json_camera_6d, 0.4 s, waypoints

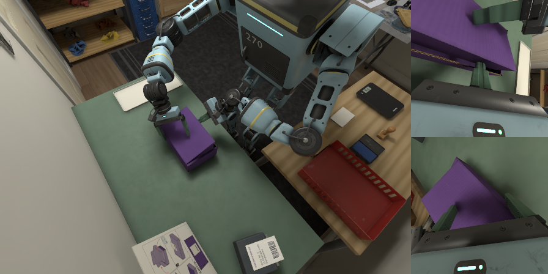R -133 -9 868, 31 82 48, -94 19 27, 108. L -29 -74 911, -74 41 53, -50 -86 -4, 0. Base. Camera 857, 4 -48 -87
{"right": {"position": [-0.133, -0.009, 0.868], "rotation": [-0.132, 0.536, -0.834, -0.942, 0.193, 0.273], "gripper": 0.108}, "left": {"position": [-0.029, -0.074, 0.911], "rotation": [-0.439, 0.293, -0.849, -0.502, -0.864, -0.038], "gripper": 0.000}, "base": [0.000, 0.000, 0.000]}

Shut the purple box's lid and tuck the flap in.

{"right": {"position": [-0.131, 0.000, 0.888], "rotation": [0.003, 0.609, -0.793, -0.972, 0.190, 0.142], "gripper": 0.108}, "left": {"position": [0.007, -0.066, 0.876], "rotation": [-0.438, 0.293, -0.850, -0.502, -0.864, -0.039], "gripper": 0.000}, "base": [0.000, 0.000, 0.000]}
